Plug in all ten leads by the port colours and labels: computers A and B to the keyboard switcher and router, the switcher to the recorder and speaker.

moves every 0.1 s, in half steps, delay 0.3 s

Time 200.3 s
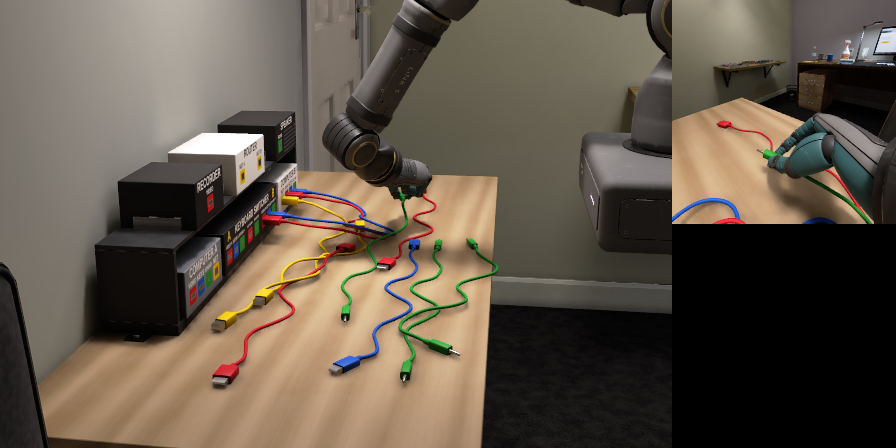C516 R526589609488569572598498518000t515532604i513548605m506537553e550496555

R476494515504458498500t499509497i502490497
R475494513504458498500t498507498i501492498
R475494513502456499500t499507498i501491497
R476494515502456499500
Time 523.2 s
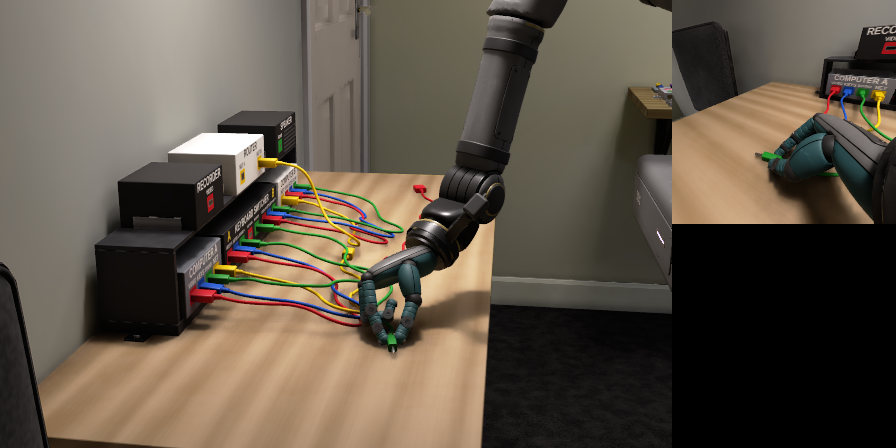C516 R514597484500569428400500500000t514530604i513547606m505537559e567494531

R503486501
R502466504500502500500t500509497i501489496
R500448511500504500500t500505499i500493498m500501498
R508432532500510500500i500494498m500501500
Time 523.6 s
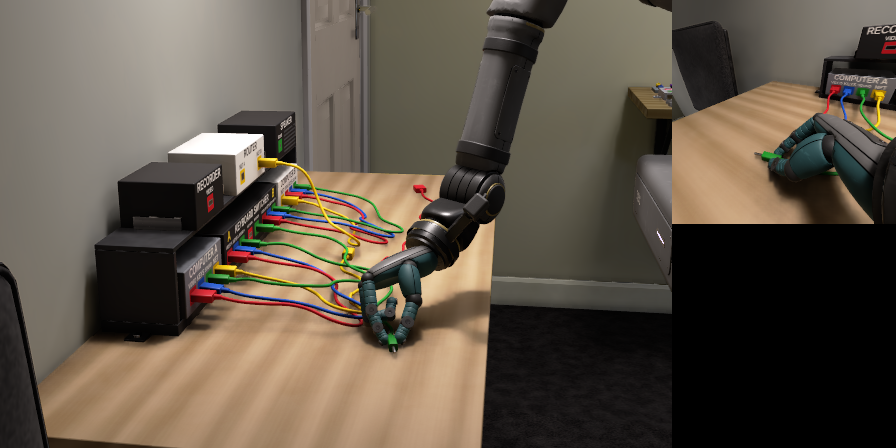C516 R514597485500569428400500500000t514530604i514547606m505537556e567494531

R515426557498518501500m500500501
R523426584499528503500
R526432600499534503500t501507498
R528438610499538503500t501508498i501492498
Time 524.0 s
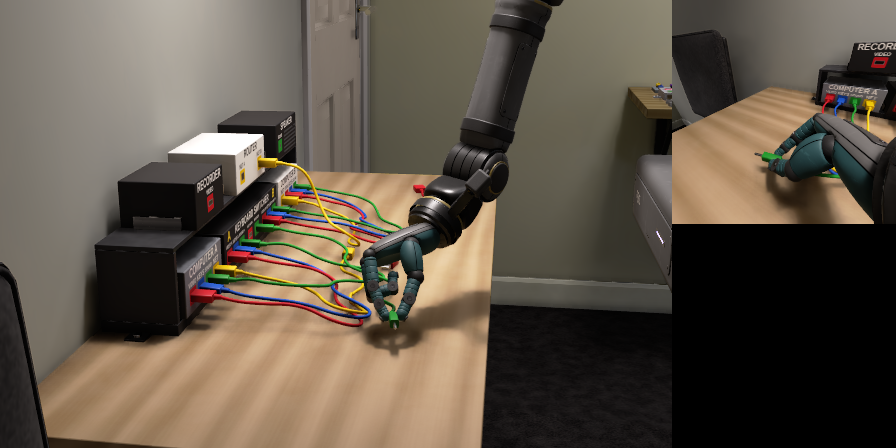C516 R514591486499570428400500502000t513529604i513548606m505537554e570486530

R527442613498538501500t501509497i501491497
R525446614498540501500t501510497i502490497m500500499
R525450614498542501500t501510497i502488496m500501498
R523458613499544503500t501507498i502492497
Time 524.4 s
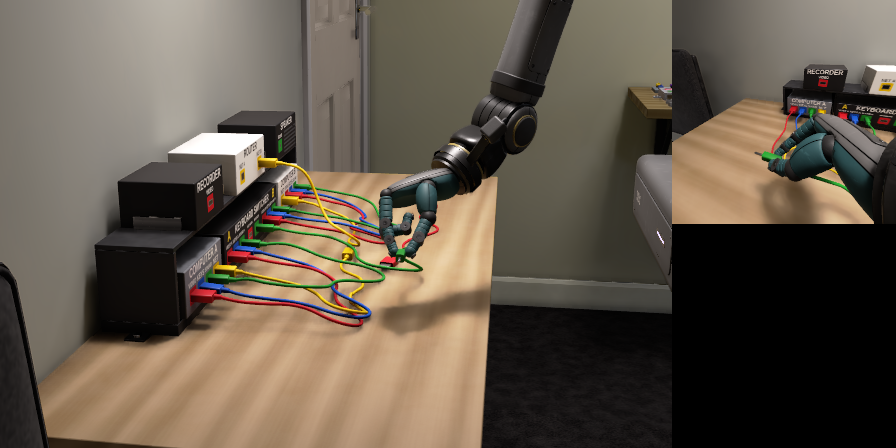C516 R518576504483569430403499523000t513530604i513548606m506537555e581474529

R522462611499546503500t501505499i501494498m499500500
R519464610501546502500t501506498m500499501
R518464608501546502500m500499502
R514470608501546502500e527488497
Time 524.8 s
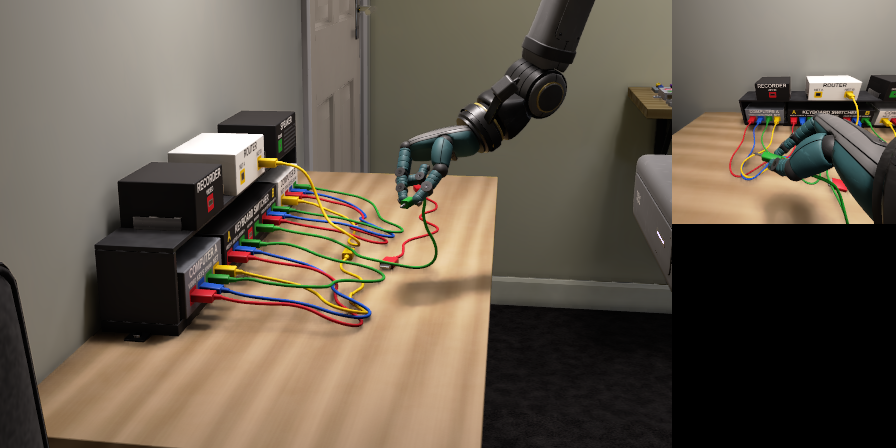C516 R522567525464568436412498547000t513530604i514547606m506538554e591467527

R509478608501546502500
R502490607501546502500
R494500604501546502500i501493498m500500501
R489506602501546502500t501507498i501492497
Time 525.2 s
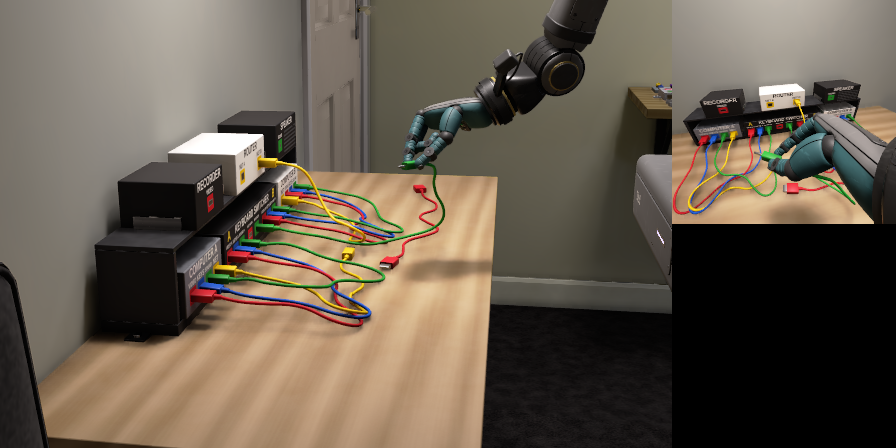C516 R525561545447568449429497571000t514530604i514548606m505537555e596463525

R486510601503544503500t501508498i501491497m500500499
R484512601505544502500t501510497i501490496
R481514599508544503500t501511496i502489496m500500498
R475516586518536505500t501512496i502488496m500501498
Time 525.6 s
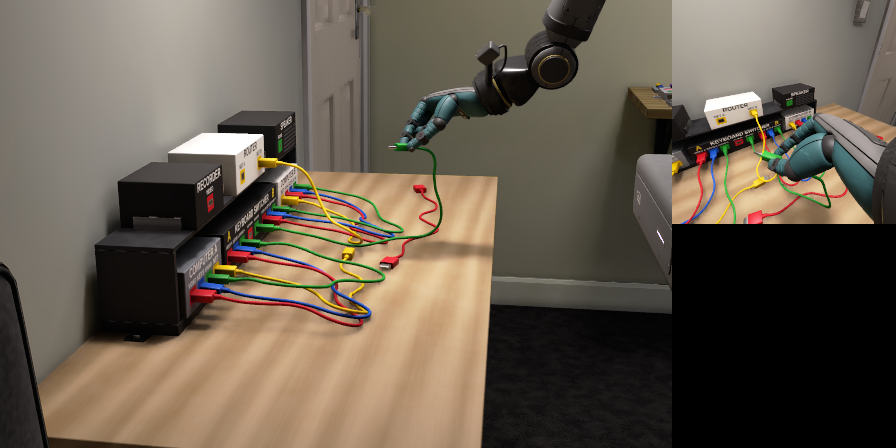C516 R524560565434567467452497588000t514530604i514548606m505537556e596465527

R466518570529528506500
R453522561536524508500
R441526558533526505500m500500499
R437530555516532502500
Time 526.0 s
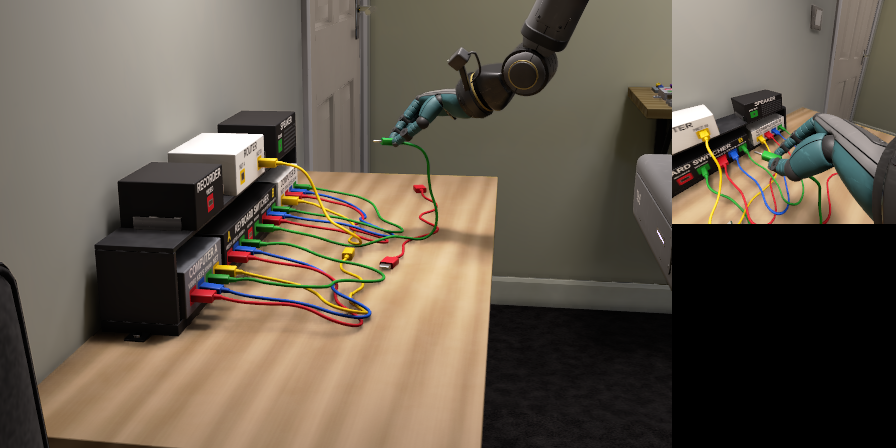C516 R521562584426566488477491597000t514530604i514548606m505537554e591470531

R438528552496536500500
R444522545478534501500
R445514538470530502500
R437504531473522503500
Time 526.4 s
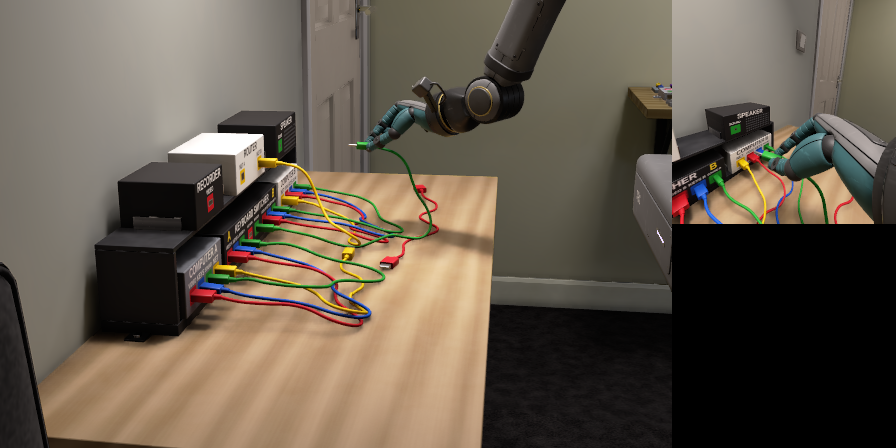C516 R512566596424564512493473596000t514530604i513548606m505538553e579480533

R427496524481516502500
R430492516489508500500
R443492510
R461492507
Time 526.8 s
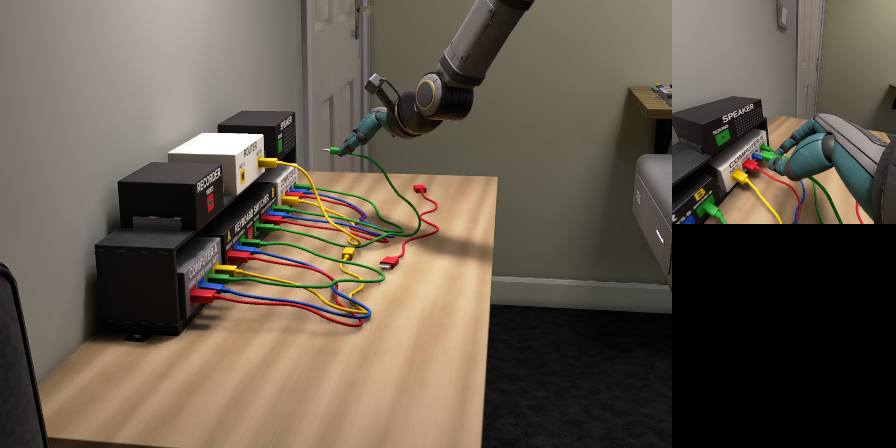C516 R502569604426565517513489599000t514530604i513548606m505538553e572487532

R475494503t500507498i501491497
R487496501t500505499i501494498m500500501
Rm500500502
hold
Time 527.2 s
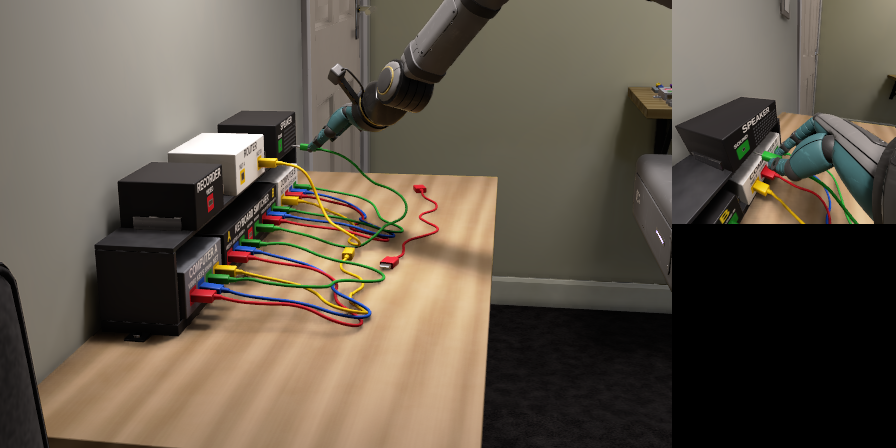C516 R491568606427566516516494598000t514530604i513548606m505538553e565492528

Rt500506498m500499502
hold
hold
R496500502
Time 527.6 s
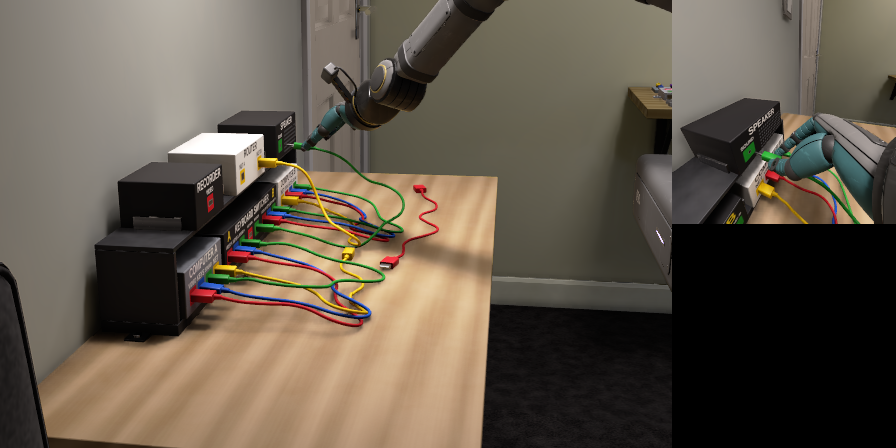C516 R489568606427566516516493598001t514529605i513548606m505538554e564493527

R495500502499500498500
R490500502500498496500
R490498502499498494500
R492498501
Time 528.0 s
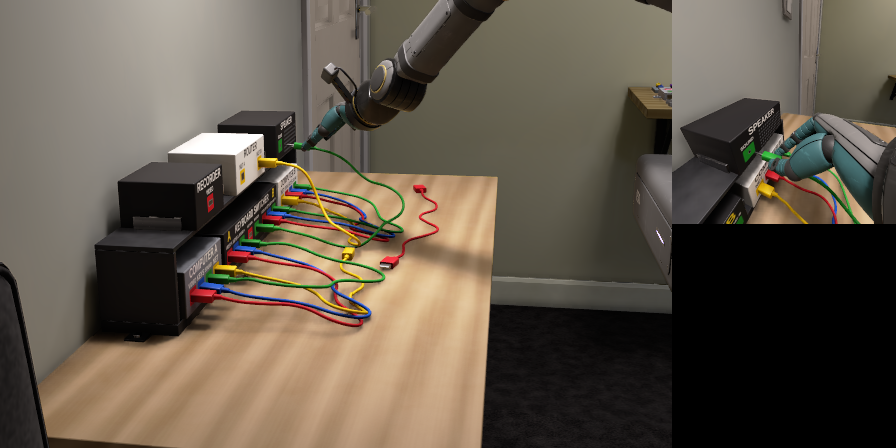C516 R489568606427566517516493598000t513530604i513548606m505537555e564493527

R494498501
R496498500
R496498502
R494498501
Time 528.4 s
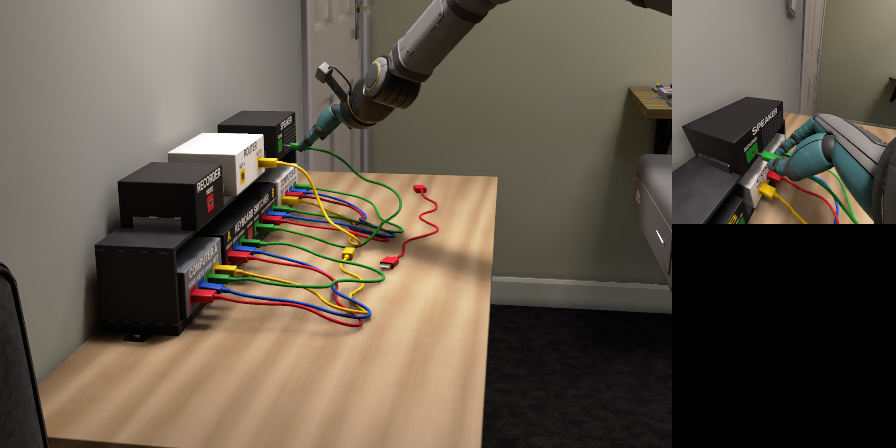C516 R488568607428568516515493599000t513530604i513548606m505537555e562495526

R494500501
hold
hold
hold
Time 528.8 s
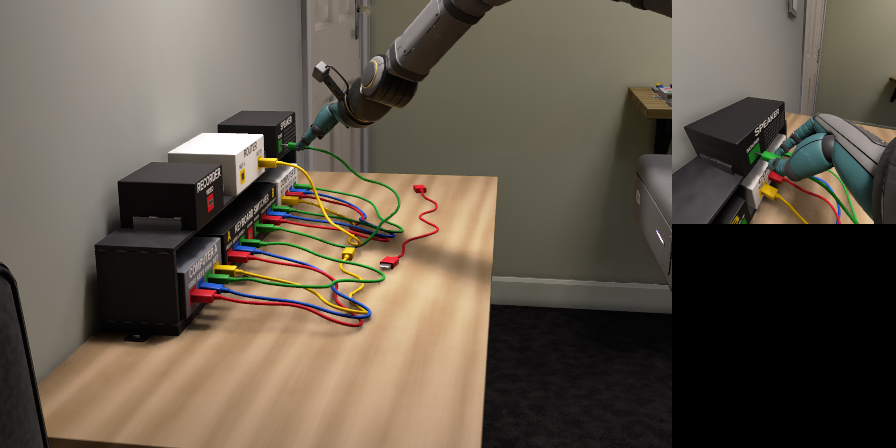C516 R487568607429568516515493599000t513530604i513548606m505537555e561496525

R496500500t501510497i502490497m500500501
R495500498t502515495i503484494m500501500
Rt502516494i503483493m500501499
R495498498t502519492i503479491m500500498
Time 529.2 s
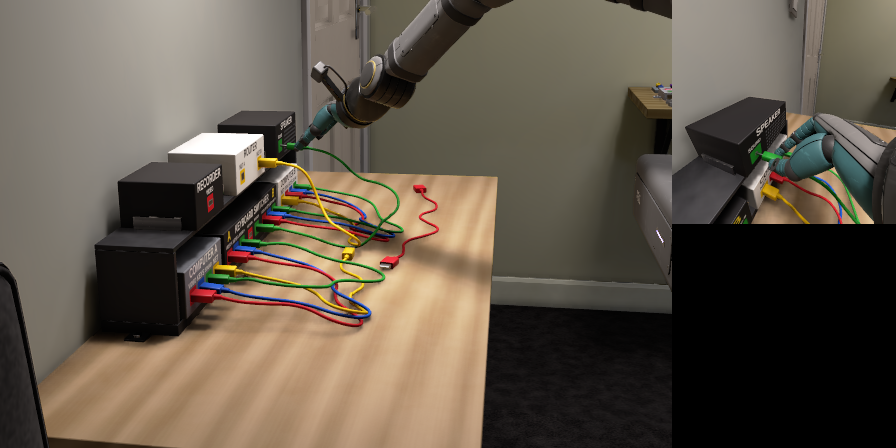C516 R486568607428568516515493599000t513530604i513548606m505537555e561496525

Rt503522490i504476488m500500498
Rt503525488i504473486m500500498
Rt504527486i506470483
Rt505531482i507467479
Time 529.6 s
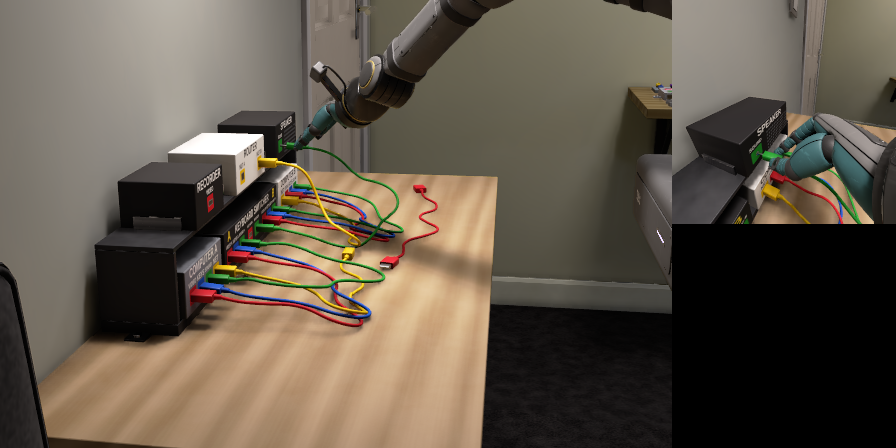C516 R486568607429568516515493599000t513531604i514548606m505538555e560497524

R495500498
R493500499
R490498498t505530483
R488498497
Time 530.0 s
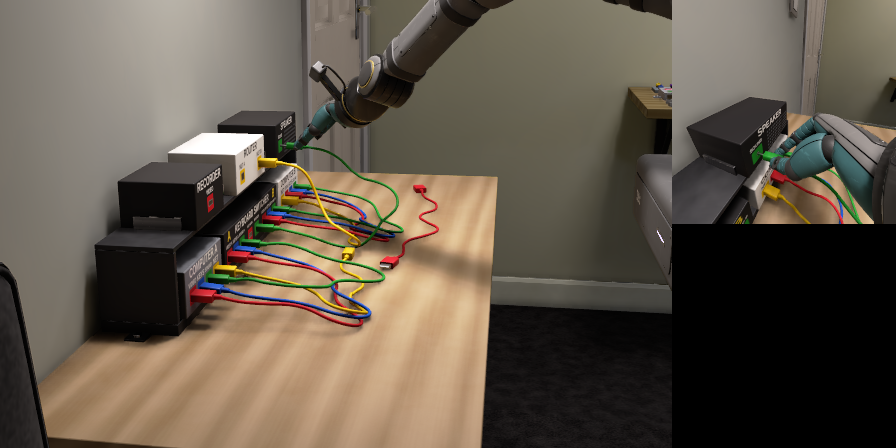C516 R486568607429568516515493599000t513532604i513547606m505538553e560497524

R486500493
R485500491
R488500492
R486500493
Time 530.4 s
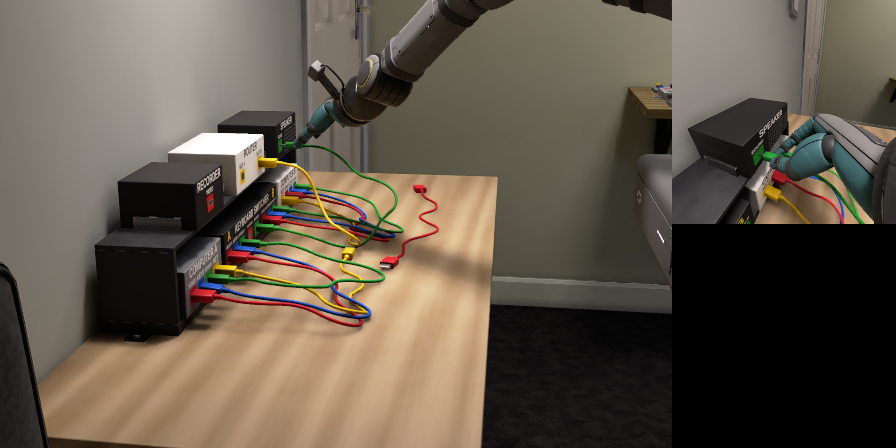C516 R485567607429568516515493599000t513532604i513548606m505538553e559497524

R484500494
R482500495
R480500496
R480502496
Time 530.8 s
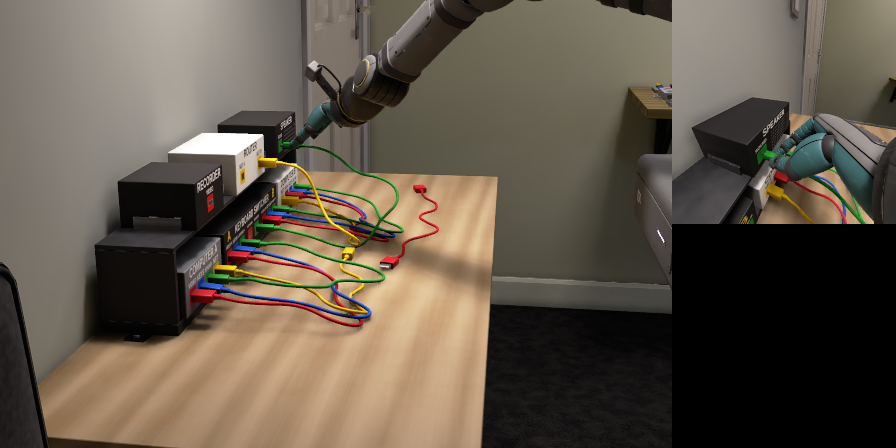C516 R484567606429568516516493599000t514532604i513548606m505538553e558498522

R478502495
R478502495
R478502495
hold
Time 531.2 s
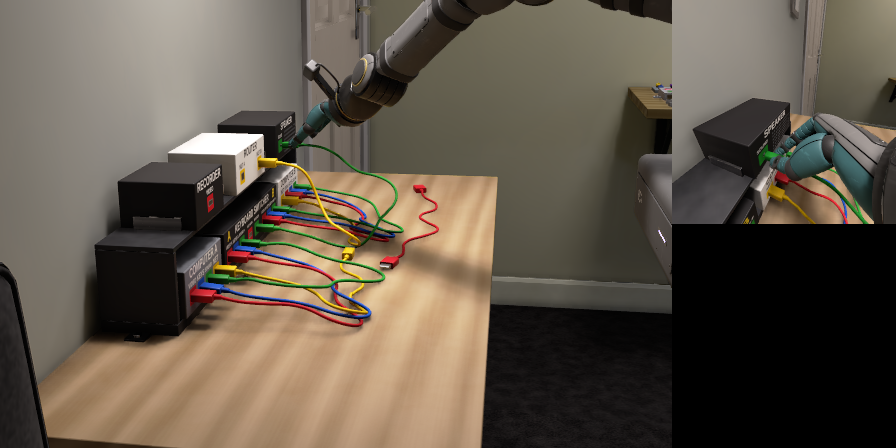C516 R484567607429568516516493598000t513533603i513548606m505538553e557499521

hold
hold
hold
R484498494
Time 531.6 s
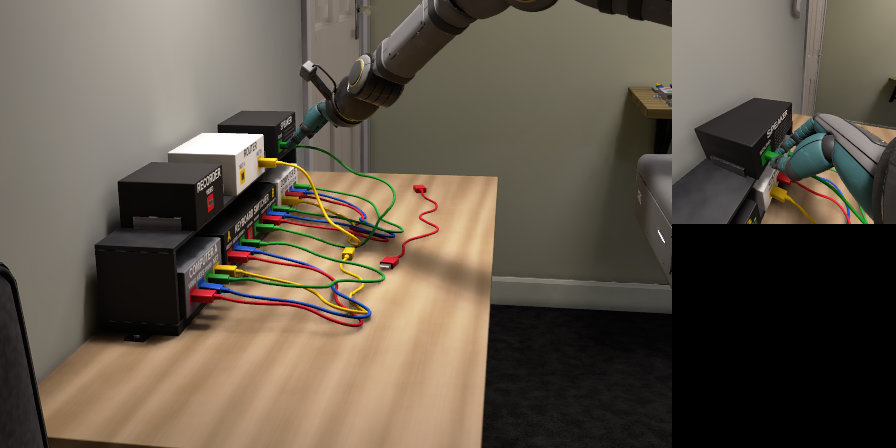C516 R483567607429568516516493598000t513533603i513548606m505538553e556500520

R484496494t504529484i508465478
hold
R483496492
hold
hold
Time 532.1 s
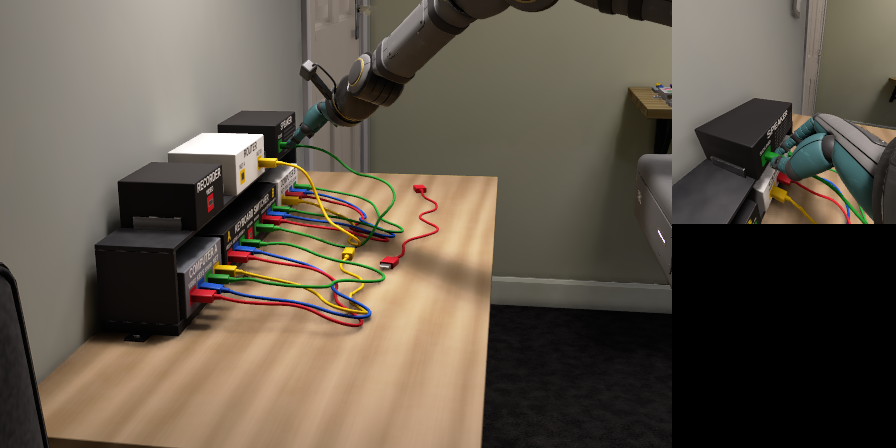C516 R483567607429568516516493598000t512533603i513549606m505538553e556500520

hold
R489498496t503516494i504480492
R495498498t500499500i500499500
Ri500501500
R495500498t500499500i500501500
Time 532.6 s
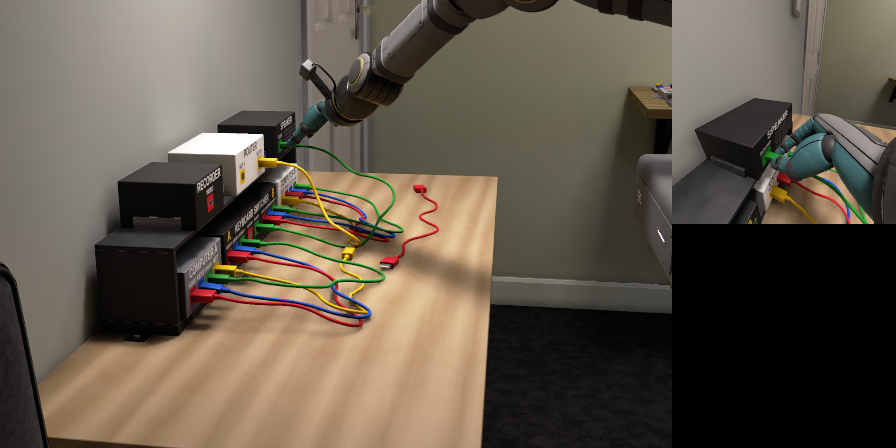C516 R483567607429569516516493598000t512533603i513549606m505538553e556500520

Rt500498500i500501499
Rt500497500i500501499
Rt500497500i500502499
hold
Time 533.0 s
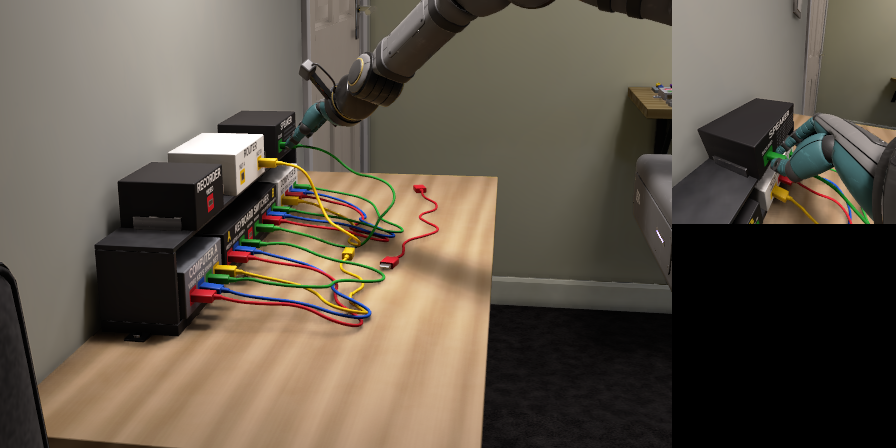C516 R482567606429568516515493599001t511532603i513552607m505538553e557500521

hold
R504492500m500500501
R511486500t501496501i500503500m500498503
R523472496t501491501i500506500m500499506
R533464491502500499500i500505500m500500504
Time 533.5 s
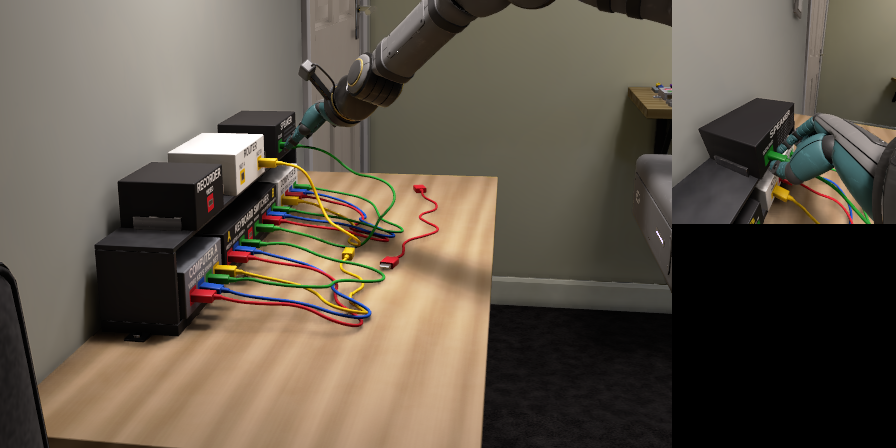C516 R482567606428568516515493599005t511529603i513554606m505537553e557500521

R552456479508496499500m500500503
R562460463516490497500m500500502
R566478446525482497500m500500504
R561500435528476498500t501499500m500500502
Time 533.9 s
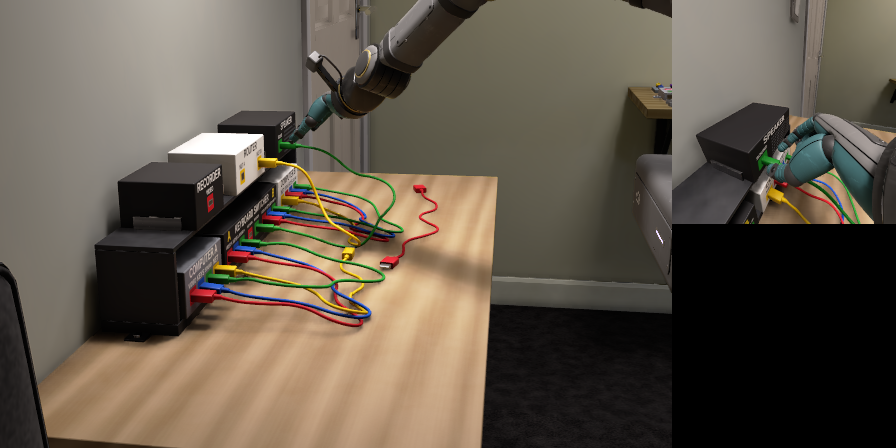C516 R485563606429568516515493599013t512522604i513559606m506536558e560493522

R555516433523468498500m500500502
R553522437517462499500m500500502
R548522445511458500500
R544520452504456500500
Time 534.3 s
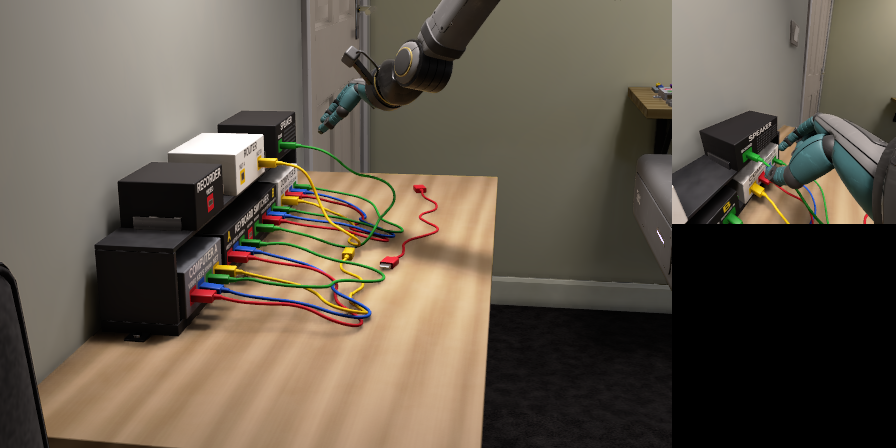C516 R497558598428567519507479598016t512520604i513560606m506536561e571479525

R539518456498454501500
R539518460496454500500
R534516465495456498500
R532516468491456495500
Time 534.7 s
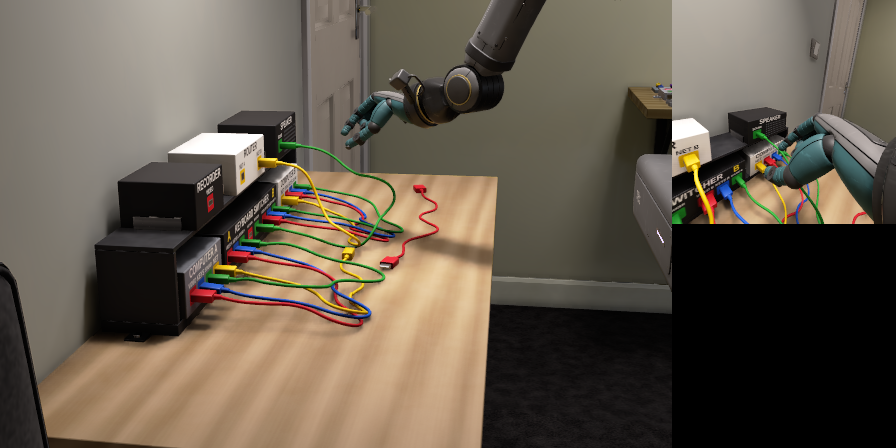C516 R505562588425566509486471595016t513519604i513560606m506536563e579476529

R528514470490456493500
R527514472490456492500
R523512474490458492500
R522512477489458490500
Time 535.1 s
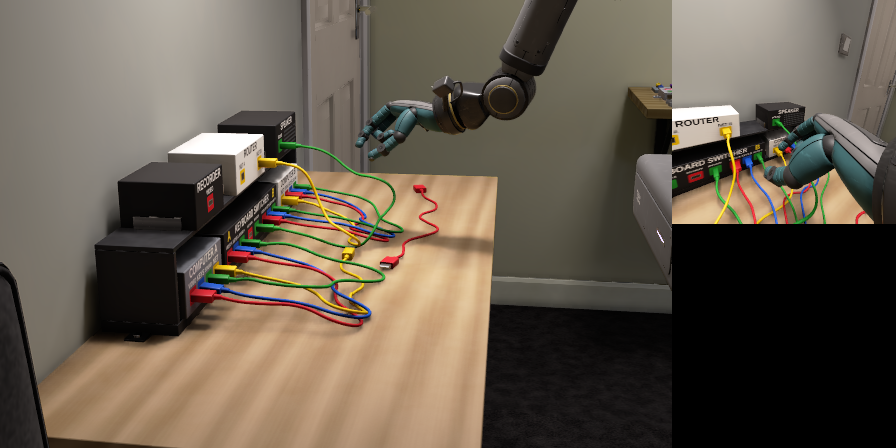C516 R512565579427566484457474586016t513519604i513560606m506536563e587476534

R521510478489458490500
R519512478490458487500
R516516477489460485500
R514522478491460484500
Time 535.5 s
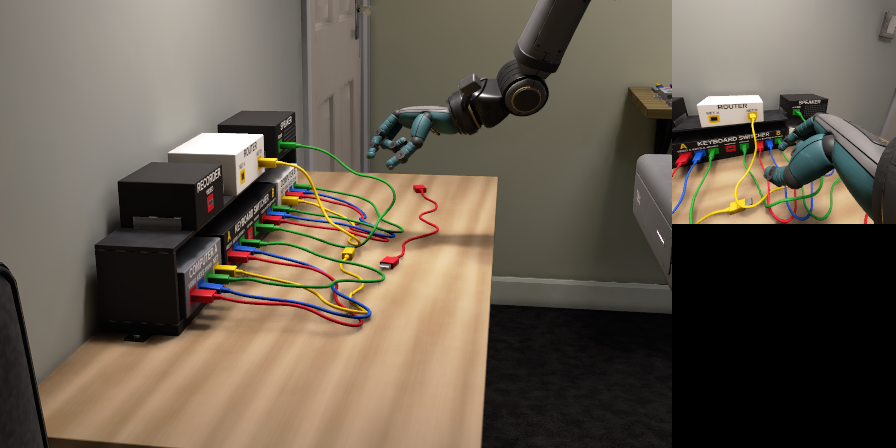C516 R517567573438568461435482573016t513519604i513560606m506536563e590478537

R514534478491460484500
R513546481493464485500
R509554485496474491500
R505552491498486495500
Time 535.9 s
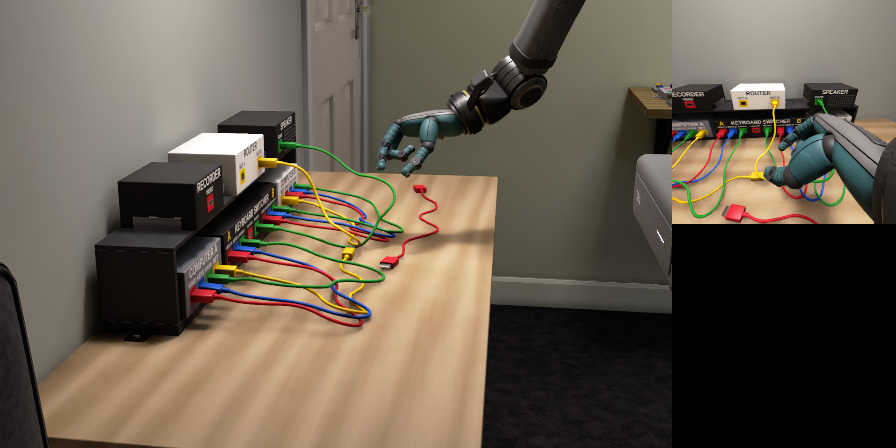C516 R521570569456569443417492555016t513519604i513560606m506536563e588481539

R502538495
R501524497
R500512500
hold
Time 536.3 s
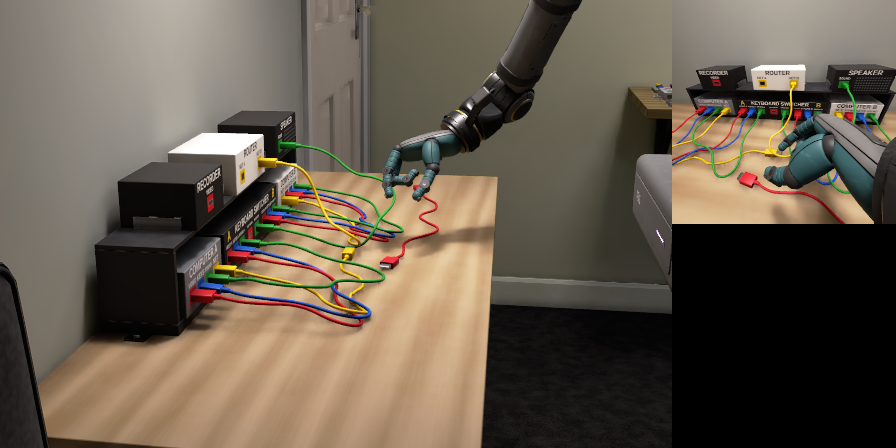C516 R523579566471569434408500539016t513519604i513560606m506536563e584490542

hold
hold
R497504493
R493512485
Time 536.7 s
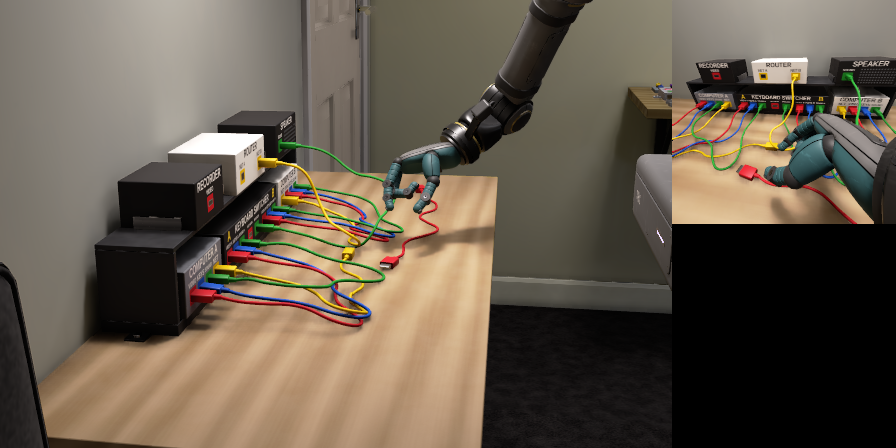C516 R523582565472569434408500539016t513519604i513560606m506536563e584492542

R487528471
R480540461500502500500
R477548453
R479550453
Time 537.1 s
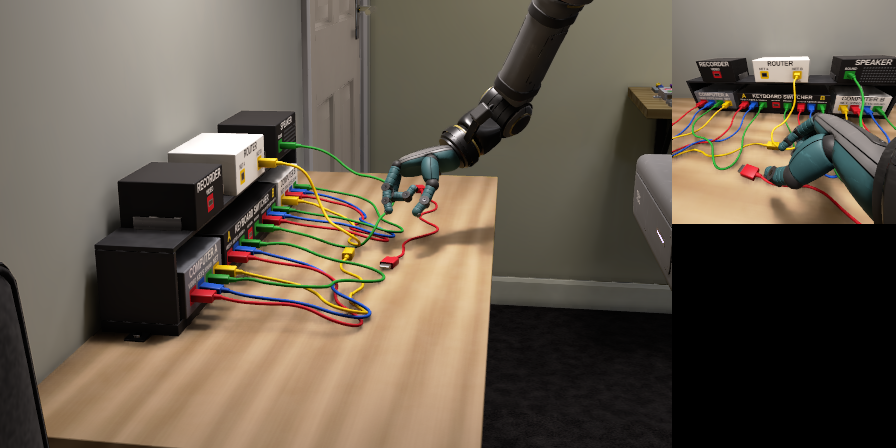C516 R523584564472569434408500539016t513519604i513560606m506536563e584493542

R484548465
R491542480
R498530495
R500518500
